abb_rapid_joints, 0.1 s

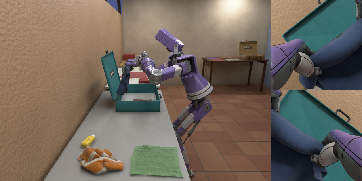R joints 80 20 -29 123 16 -98 34, 575 -87 342, 45 5 -89, 89 11 45, 1, tips 24 45 121, 16 64 126, 4 59 125, -13 55 122. L joints 105 41 -63 123 31 -87 65, 576 90 342, 45 -3 -89, -89 6 -45, 5, tips 15 -37 125, 22 -57 126, 3 -56 125, -14 -51 122. Torso joints 405. Base. Camera 423 1832 683, 4 -96 -28, -100 -3 -2
T_ROB_R: MoveAbsJ [80.2,20.2,-29.3,122.9,16.5,-98.4,33.8], vmax, fine, tool0;
T_ROB_R: g_MoveTo 1.1;
T_ROB_R: Set_thumb [23.7,45.4,120.8];
T_ROB_R: Set_index [16.2,64.3,126.0];
T_ROB_R: Set_middle [4.0,58.7,124.7];
T_ROB_R: Set_ring [-12.7,54.8,122.0];
T_ROB_L: MoveAbsJ [105.4,40.7,-62.5,122.6,31.2,-87.4,65.0], vmax, fine, tool0;
T_ROB_L: g_MoveTo 5.2;
T_ROB_L: Set_thumb [14.8,-36.5,124.6];
T_ROB_L: Set_index [21.5,-57.2,126.3];
T_ROB_L: Set_middle [3.4,-56.3,125.3];
T_ROB_L: Set_ring [-13.5,-50.7,121.9];
Set_torso [404.6];
Set_base [0.0,0.0,0.0];

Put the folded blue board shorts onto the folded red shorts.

T_ROB_R: MoveAbsJ [79.3,20.5,-29.5,123.1,16.0,-97.8,33.9], vmax, fine, tool0;
T_ROB_R: g_MoveTo 0.0;
T_ROB_R: Set_thumb [19.4,67.4,108.8];
T_ROB_R: Set_index [19.5,39.3,116.4];
T_ROB_R: Set_middle [4.9,51.5,121.0];
T_ROB_R: Set_ring [-12.7,55.6,122.0];
T_ROB_L: MoveAbsJ [104.7,40.9,-62.8,122.9,30.3,-87.0,65.4], vmax, fine, tool0;
T_ROB_L: g_MoveTo 0.0;
T_ROB_L: Set_thumb [19.5,-73.2,106.4];
T_ROB_L: Set_index [19.3,-33.7,115.3];
T_ROB_L: Set_middle [5.0,-46.0,120.4];
T_ROB_L: Set_ring [-12.1,-44.8,119.1];
Set_base [0.1,-0.1,0.0];
